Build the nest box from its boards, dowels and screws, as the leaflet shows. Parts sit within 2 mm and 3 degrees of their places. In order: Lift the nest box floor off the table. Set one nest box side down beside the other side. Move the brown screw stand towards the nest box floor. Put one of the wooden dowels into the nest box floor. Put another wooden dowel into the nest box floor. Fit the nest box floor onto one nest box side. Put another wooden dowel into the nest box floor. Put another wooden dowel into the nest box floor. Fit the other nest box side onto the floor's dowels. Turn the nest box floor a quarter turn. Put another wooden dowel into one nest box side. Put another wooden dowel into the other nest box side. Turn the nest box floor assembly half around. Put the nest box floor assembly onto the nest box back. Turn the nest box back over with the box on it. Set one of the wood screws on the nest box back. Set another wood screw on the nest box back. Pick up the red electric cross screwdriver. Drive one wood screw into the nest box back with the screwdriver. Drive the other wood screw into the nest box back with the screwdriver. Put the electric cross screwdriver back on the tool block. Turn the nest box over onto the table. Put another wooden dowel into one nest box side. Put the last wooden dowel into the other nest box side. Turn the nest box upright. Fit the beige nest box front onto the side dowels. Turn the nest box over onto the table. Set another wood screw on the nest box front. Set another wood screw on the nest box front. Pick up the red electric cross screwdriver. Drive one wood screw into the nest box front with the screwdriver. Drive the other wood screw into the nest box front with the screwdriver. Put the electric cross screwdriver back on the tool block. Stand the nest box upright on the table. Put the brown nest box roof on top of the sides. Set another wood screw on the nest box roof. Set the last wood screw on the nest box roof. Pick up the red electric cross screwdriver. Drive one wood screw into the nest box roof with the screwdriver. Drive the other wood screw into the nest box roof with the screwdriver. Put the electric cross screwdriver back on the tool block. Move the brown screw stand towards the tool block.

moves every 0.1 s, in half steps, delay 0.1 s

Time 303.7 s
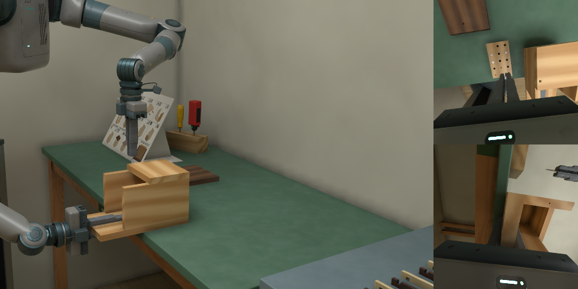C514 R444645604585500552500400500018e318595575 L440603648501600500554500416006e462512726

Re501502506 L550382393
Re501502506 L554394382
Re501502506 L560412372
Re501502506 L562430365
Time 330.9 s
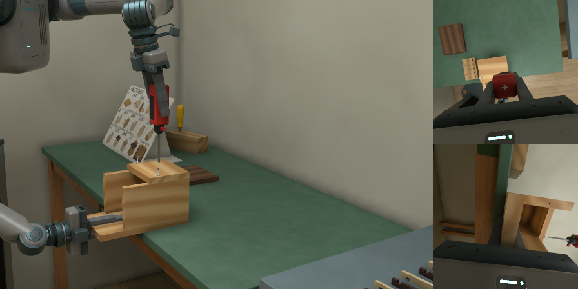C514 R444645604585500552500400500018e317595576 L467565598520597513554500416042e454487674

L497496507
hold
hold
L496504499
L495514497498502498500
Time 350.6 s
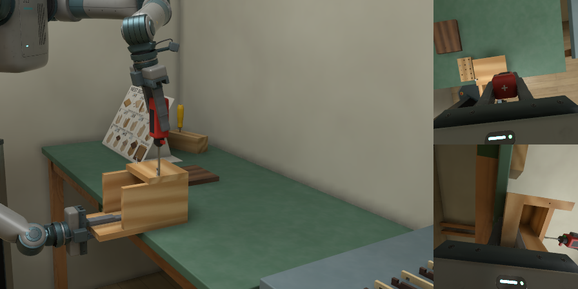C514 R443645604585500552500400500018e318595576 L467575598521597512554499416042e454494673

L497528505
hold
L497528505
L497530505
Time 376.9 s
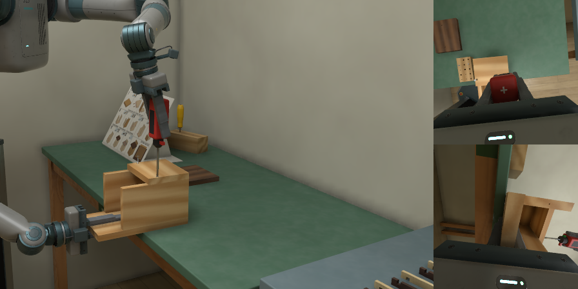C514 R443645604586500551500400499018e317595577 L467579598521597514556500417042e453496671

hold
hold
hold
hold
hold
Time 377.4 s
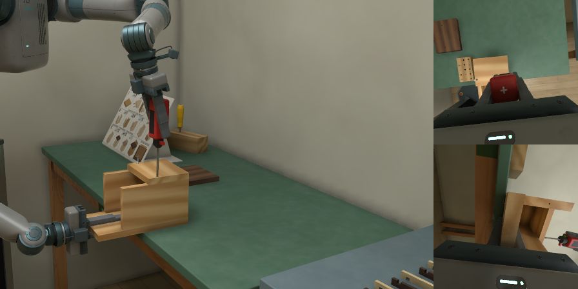C514 R443645604586500552500400499018e317595577 L468580598522597514556500417042e453496671

hold
hold
hold
L500526502
hold
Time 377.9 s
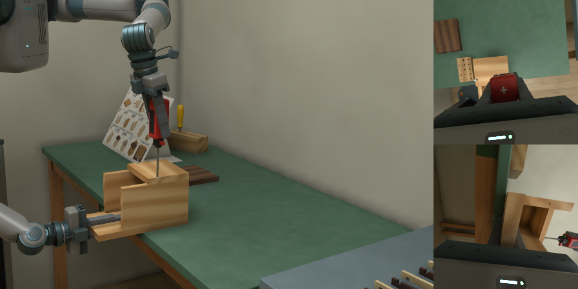C514 R443645604586500552500400499018e317595577 L468580598522597514556500417042e453496671

hold
hold
hold
hold
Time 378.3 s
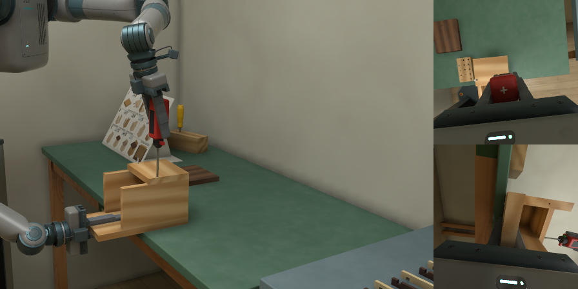C514 R443645604586500552501400499018e317595577 L468580598522597515555500417042e453496671

hold
hold
hold
hold
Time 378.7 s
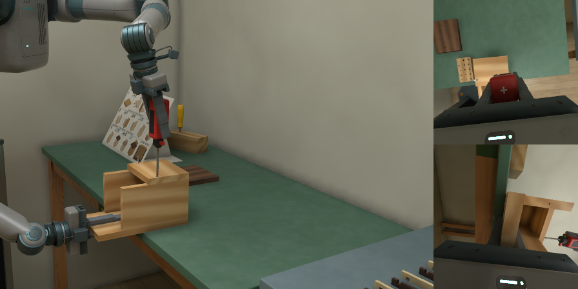C514 R443645604586500552501400499018e317595577 L468580598522597515555500417042e453496671

hold
hold
hold
hold
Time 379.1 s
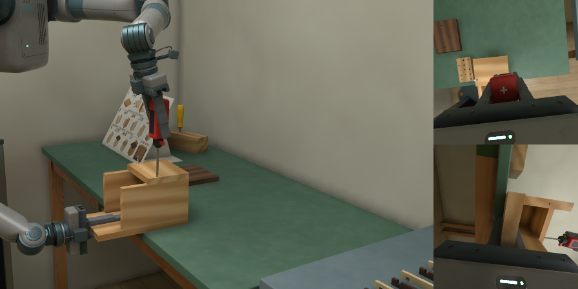C514 R443645604586500551500400499018e317595577 L468580598522597514555500417042e453496671

hold
hold
hold
hold
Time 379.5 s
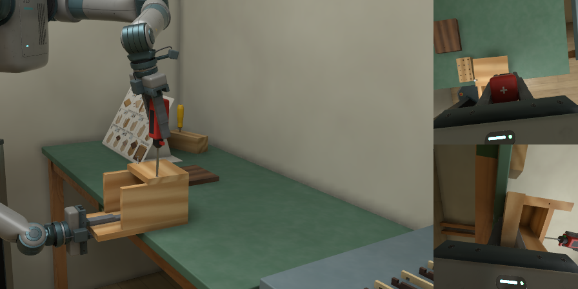C514 R443645604586500551500400499018e317595577 L468580598522597514555500417042e453496671

L501526504
hold
hold
hold
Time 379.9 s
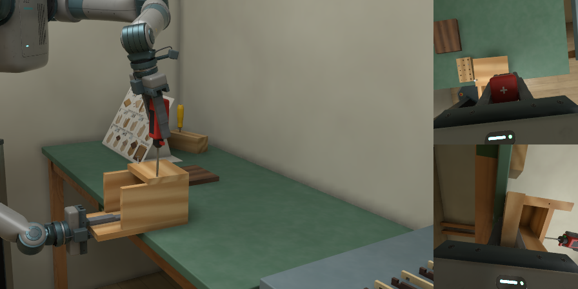C514 R443645604586500551500400499018e317595577 L468580598522597514555500417042e453496671

hold
hold
hold
hold
hold
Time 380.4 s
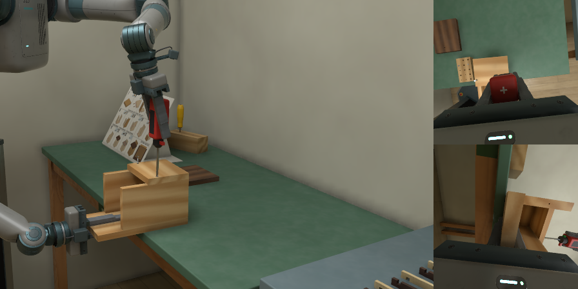C514 R443645604586500552500400499018e318595577 L468580598522597514555500417042e453496671

hold
hold
hold
hold
hold
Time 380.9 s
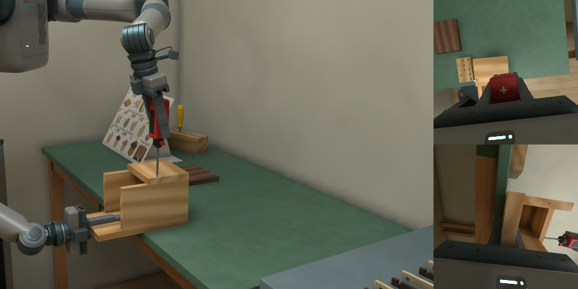C514 R443645604586500552500400499018e317595577 L468580598522597514555500417042e453496671

hold
hold
L499506504
L499486504
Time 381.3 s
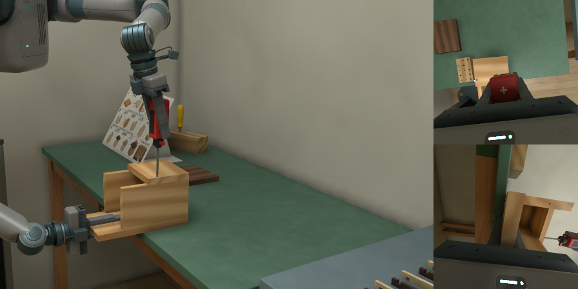C514 R443645604586500551501400499018e317595577 L468580598522597514555500417042e453496671

L499466504
L499446504
L493436504e501460504
L493436504e500464498
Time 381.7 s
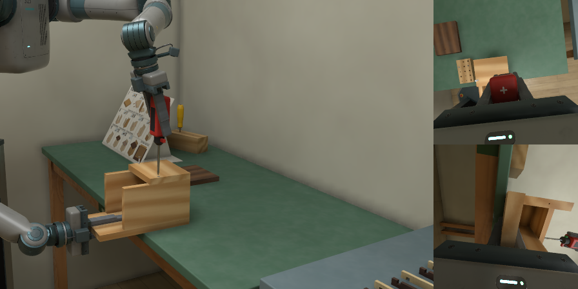C514 R444645603585501552501400500018e317595576 L468576598522597514554500416042e454492673

Re505500503 L495454503e498472498
hold
hold
hold
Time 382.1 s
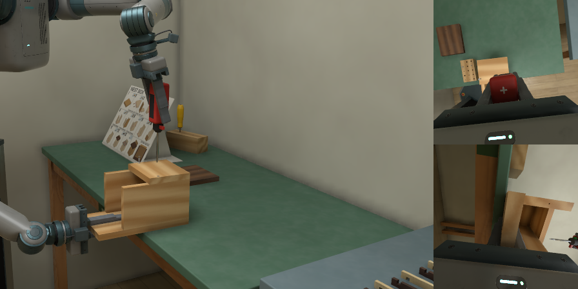C514 R444645604585501552501400500018e317594576 L468569598522597514554500416042e454489673

hold
hold
L489478515
L480460529
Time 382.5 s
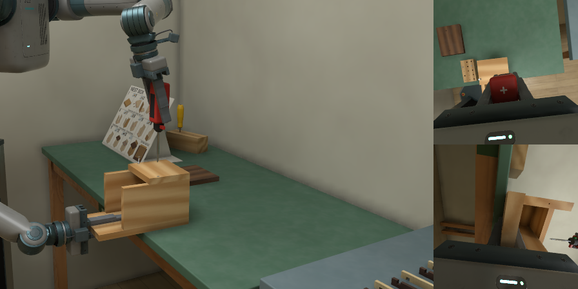C514 R444645604585501552501400500018e317595576 L468569599522596514554500416042e454488673

L464448557
L449452583502500500500
L437468602e526466578
L429486614502500500500
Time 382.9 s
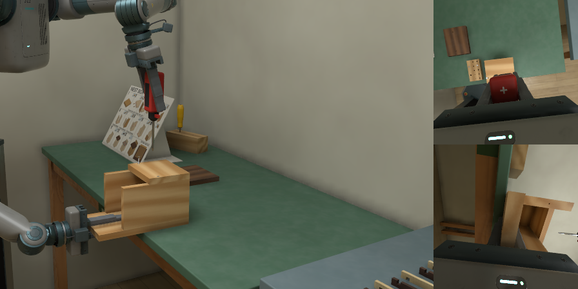C514 R444645604585501552501400500018e317595576 L461562609523596514553499415042e457483683

L432510611502500500500
L438530600
L454544572504500499500
L469548544
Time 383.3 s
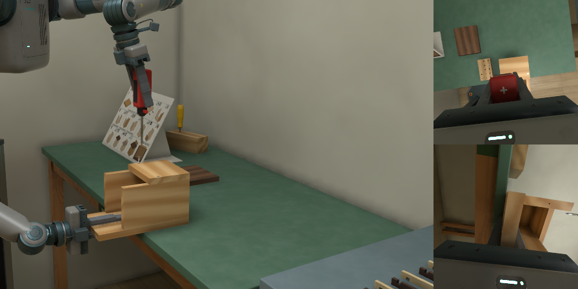C514 R444645604585501552501400500018e317595576 L453564624524596514553499415042e460482693

L484536522
L492520510
hold
hold
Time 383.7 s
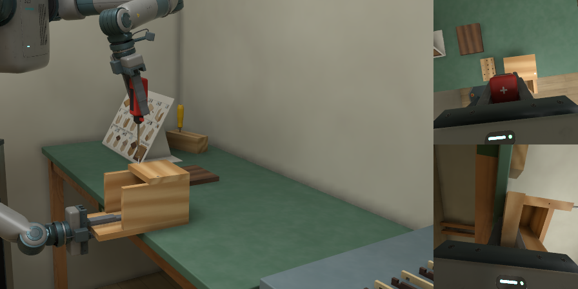C514 R444645604585501552501400500018e317595576 L450570627524596515553500415042e461486695

hold
hold
L498506502
L498514502
L498520502498498500500
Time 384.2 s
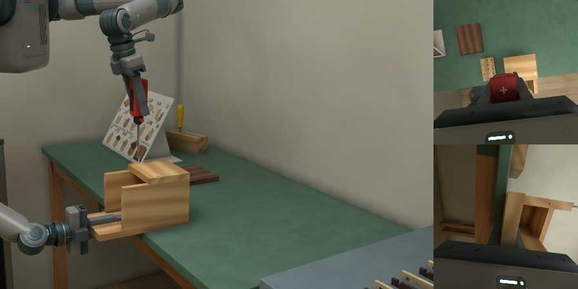C514 R444645604585501552501400500018e317595576 L450572627524596515553500415042e461487695

L498518502
L498516502
L497516503
L497520503
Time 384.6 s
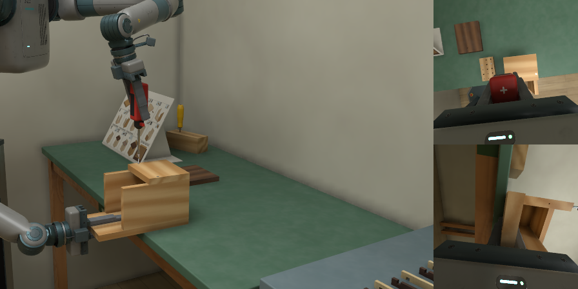C514 R444645604585500552500400500018e317595576 L450574627524596515554500416042e461488695

L497524503
L498526502
hold
R498494502502498498500
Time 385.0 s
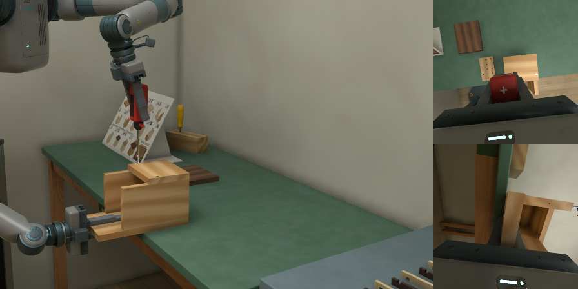C514 R443645604586500552500400500018e318595577 L450575627524596515554500416042e461489695

hold
hold
L499520504
L499520504500502498500
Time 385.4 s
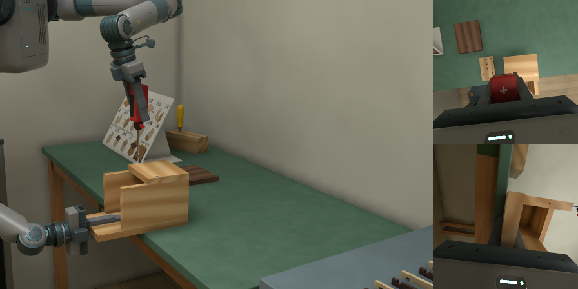C514 R443645603586500551500400500018e317595577 L450575627523596515554500416042e461489695

hold
hold
hold
L499520504
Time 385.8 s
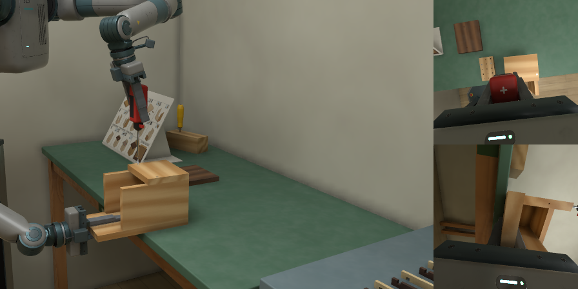C514 R443645603586500552500400500018e318595577 L450575627524596515554500416042e461490694

L501522504e499508494
L501522504
L501522504
L499522504
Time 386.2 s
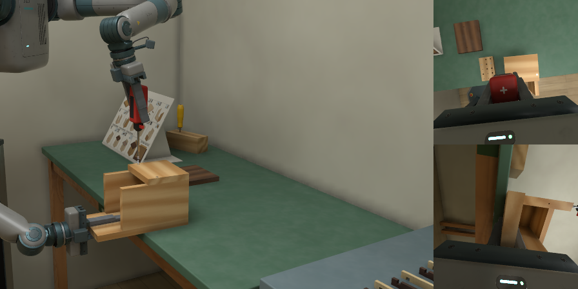C514 R443645603586500551500400500018e318595577 L450576627524596515554500416042e461489694

L499522504
L499522504
L499522504
hold
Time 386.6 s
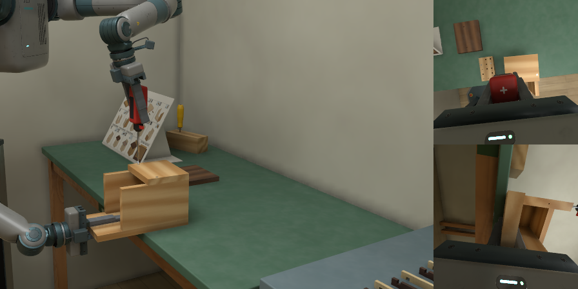C514 R443645603586500551500400500018e318595577 L450576627524596515554500416042e461489694

L499522504
L499522506
L499522504
hold
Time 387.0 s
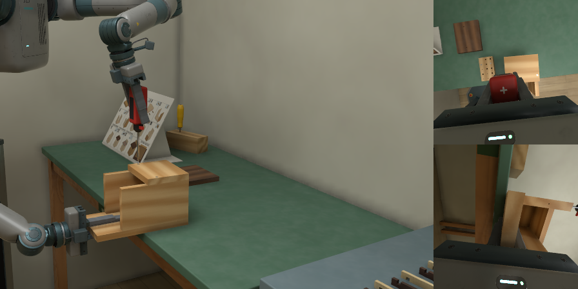C514 R443645603586500551500400500018e318595577 L450576627524596515555500416042e461490694

L499522506
L499522504
hold
L499522504
